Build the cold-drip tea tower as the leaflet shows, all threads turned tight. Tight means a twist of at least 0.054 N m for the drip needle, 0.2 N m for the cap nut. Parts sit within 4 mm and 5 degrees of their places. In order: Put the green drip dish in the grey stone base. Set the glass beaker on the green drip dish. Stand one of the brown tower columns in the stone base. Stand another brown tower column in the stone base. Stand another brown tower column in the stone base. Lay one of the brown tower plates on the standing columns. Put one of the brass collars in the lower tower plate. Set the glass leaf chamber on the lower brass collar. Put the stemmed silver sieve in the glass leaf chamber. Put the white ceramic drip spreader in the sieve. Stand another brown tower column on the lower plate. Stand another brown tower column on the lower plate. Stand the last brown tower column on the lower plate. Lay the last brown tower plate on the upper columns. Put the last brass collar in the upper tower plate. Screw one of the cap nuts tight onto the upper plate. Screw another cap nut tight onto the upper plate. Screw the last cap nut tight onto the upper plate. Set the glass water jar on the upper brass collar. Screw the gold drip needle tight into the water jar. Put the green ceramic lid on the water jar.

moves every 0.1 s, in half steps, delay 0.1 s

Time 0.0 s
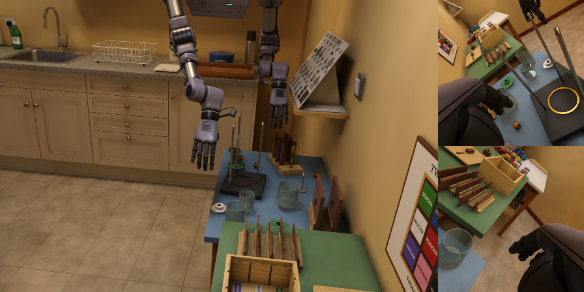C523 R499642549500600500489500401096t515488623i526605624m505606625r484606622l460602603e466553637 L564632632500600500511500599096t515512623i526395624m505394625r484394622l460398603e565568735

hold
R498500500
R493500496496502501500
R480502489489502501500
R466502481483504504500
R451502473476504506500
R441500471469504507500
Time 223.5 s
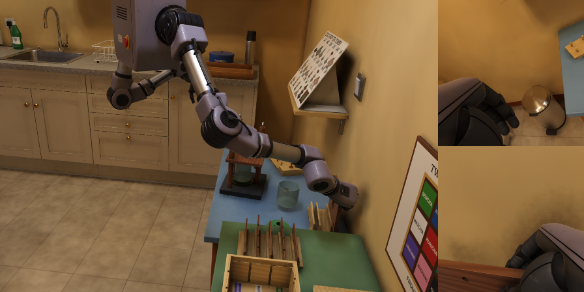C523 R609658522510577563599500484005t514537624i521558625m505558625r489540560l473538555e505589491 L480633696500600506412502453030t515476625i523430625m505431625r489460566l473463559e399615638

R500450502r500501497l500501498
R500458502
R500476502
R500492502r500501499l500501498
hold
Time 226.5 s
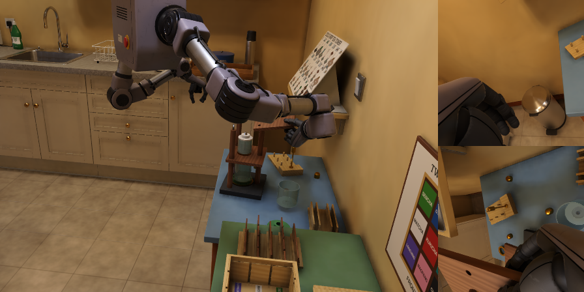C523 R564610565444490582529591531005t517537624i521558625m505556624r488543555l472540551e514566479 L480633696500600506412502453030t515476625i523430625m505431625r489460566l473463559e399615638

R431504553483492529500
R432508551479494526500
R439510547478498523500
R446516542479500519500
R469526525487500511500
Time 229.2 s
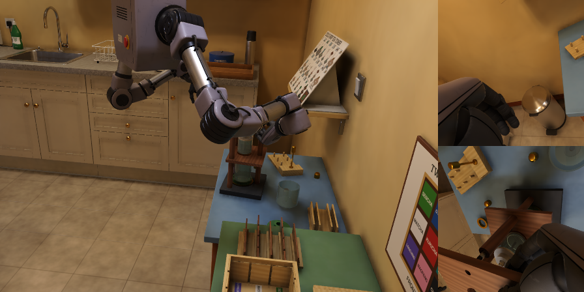C523 R544619580443490582503599515005t516537624i521558625m505556624r488543555l472540551e505583485 L480633696500600506412502453030t515476625i523430625m505431625r489460566l473463559e399615638

R500514500
hold
hold
hold
R500508500
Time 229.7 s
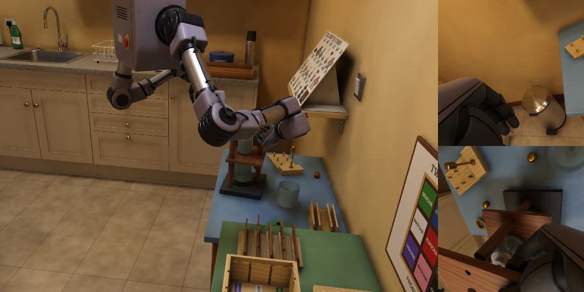C523 R544621580443490582503599515005t516537624i521558625m505556624r488543555l472540551e504586487 L480633696500600506412502453030t515476625i523430625m505431625r489460566l473463559e399615638

R500516500
R500518500
R500516500
R500510500
hold
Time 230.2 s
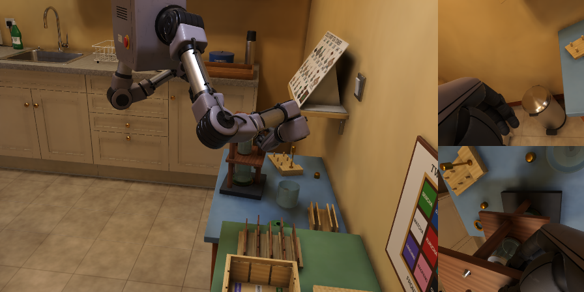C523 R544625580443489582503599515005t516537624i521558625m505556624r488543555l472540551e502589489 L480633696500600506412502453030t515476625i523430625m505431625r489460566l473463559e399615638

hold
hold
Rt501522491i499488495m500492496
Rt499500500i500499500m500499500
Rt500499500i500501500m500501500
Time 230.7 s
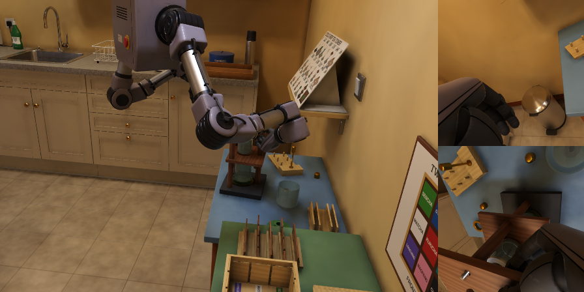C523 R544625580443490582503599515006t516536624i521558625m505557625r488543555l472540551e502589489 L480633696500600506412502453030t515476625i523430625m505431625r489460566l473463559e399615638

hold
Rt500501500i500501500m500501500
Rt500500499i500501500m500501500
Rt500496499i500505500m500505500r500500501
Rt500491499i501509500m500509500r500498505l500498504
Rt500492500i501507500m500507500r500497506l501497506
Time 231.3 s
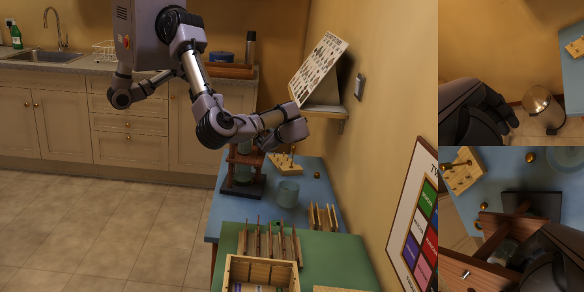C523 R544625580443489582503599515015t516532624i522563625m505561625r488543556l472540551e502589489 L480633696500600506412502453030t515476625i523430625m505431625r489460566l473463559e399615638

Rt500496500i500503500r500497507
R509502490i500499500r500499505l500499504
R522504468t500501500r500500504l500500503
R534504455499496496500t500496500i500503500m500504500
R536504453500494490500t500493500i501508500m500508500
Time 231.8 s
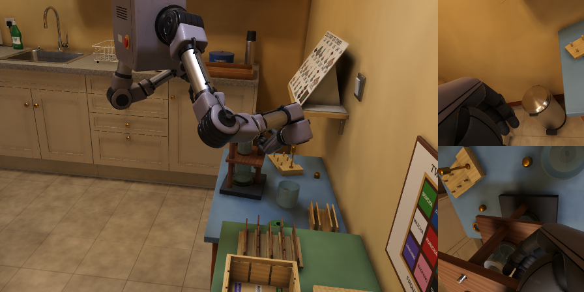C523 R547626575443490581503599515025t516526624i522567625m505567625r489540565l473537559e503588488 L480633696500600506412502453030t515476625i523430625m505431625r489460566l473463559e399615638

R534500469502490482500t500490500i501511500m500511500r500500501
R532496487503488472500t500489500i501511500m500511500
R532490504502488466500t500488500i501511500m500511500
R533482515503488464500t500488500i501511500m500511500
R534476521501490463500m500508500
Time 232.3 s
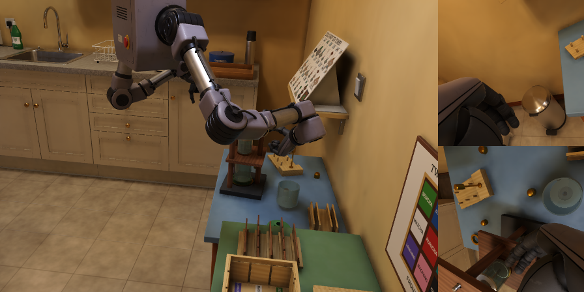C523 R555625570434503575524595518057t515511624i524583625m505583625r489540566l473538559e508585489 L480633696500600506412502453030t515476625i523430625m505431625r489460566l473463559e399615638

R531470526499492463500
R524470529499494463500m500502500
R520470528499492463500
R516470527501490463500
R515470524503490464500
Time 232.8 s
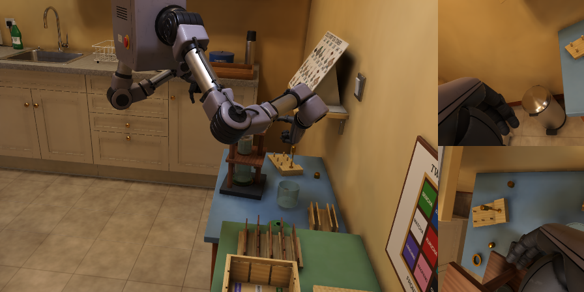C523 R562618577433527569554582521069t515505624i524589625m505589625r489540566l473538559e512586491 L480633696500600506412502453030t515476625i523430625m505431625r489460566l473463559e399615638

R515468524503488464500
R515468522502488466500
R517468523503488464500
R516470520503488464500
R514470518502488467500
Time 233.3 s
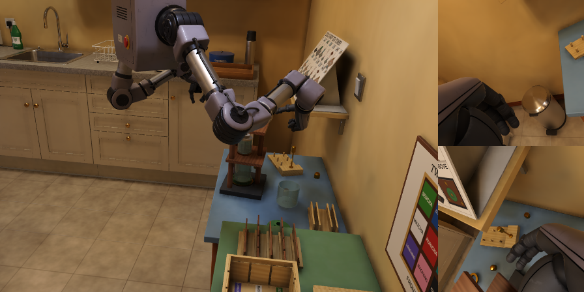C523 R567611583438547563575559529069t515505624i524589625m505589625r489540566l473538559e513587493 L480633696500600506412502453030t515476625i523430625m505431625r489460566l473463559e399615638

R513472516503490472500
R508482510502494482500
R503490505500498490500
R500498502500500498500
hold
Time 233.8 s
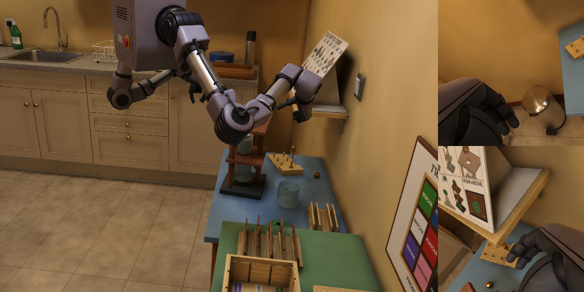C523 R569606585444558560583544535069t515505624i524589625m505589625r489540566l473538559e514588495 L480633696500600506412502453030t515476625i523430625m505431625r489460566l473463559e399615638

hold
B500502499
B499509496
B498518492
B496527488
B495537485
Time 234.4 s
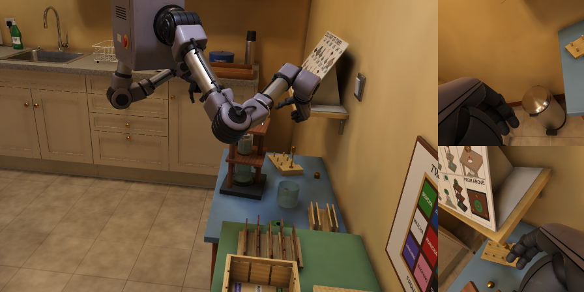C523 R567606587445557560583544534069t515505624i524589625m505589625r489540566l473538559e511588497 L479633698500600506411502454030t515476625i523430625m505431625r489460566l473463559e397615641

B495545481
B495552478
B494557476
B493563473
B493567471
